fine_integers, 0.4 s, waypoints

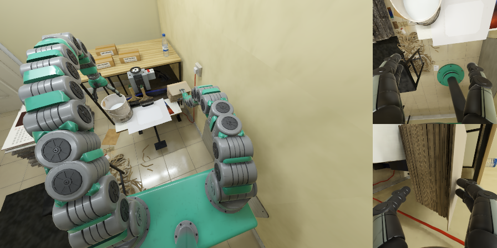R 956 -264 620, 89 7 -46, 45 4 89, 92, tips 0 -59 145, 12 50 147, -12 50 147. L 763 292 916, 0 0 -100, -8 -100 0, 126, tips 0 75 145, 12 -74 147, -12 -74 147. Camera 19 -21 1481, 55 -17 -82, -29 -96 0
95611,-26408,61975,14922,16259,9920,9191,0,-5860,14522,1151,5044,14730,-1152,5039,14731,76251,29186,91604,31387,-1255,2,12610,0,7515,14544,1151,-7409,14653,-1151,-7409,14653

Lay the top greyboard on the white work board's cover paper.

96050,-26296,65112,14433,15750,10365,9762,0,-5843,14525,1152,5599,14667,-1151,5595,14668,76271,29152,91572,31391,-1253,4,12610,0,7516,14543,1151,-7409,14653,-1152,-7409,14653
